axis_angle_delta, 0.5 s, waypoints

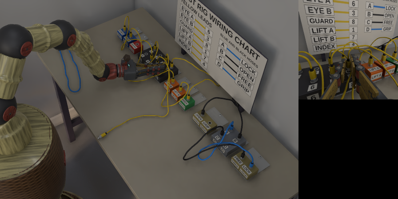R 668 405 76, 99 6 -11, 6 -100 2, 13. Base. Camera 378 -916 1502, 11 62 -78, 99 -17 1

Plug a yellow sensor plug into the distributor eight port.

position: -0.1 0.0 -1.6; rotation: -0.17 0.99 0.00 1.6; gripper: 0.0
base: 0.0 0.0 0.0
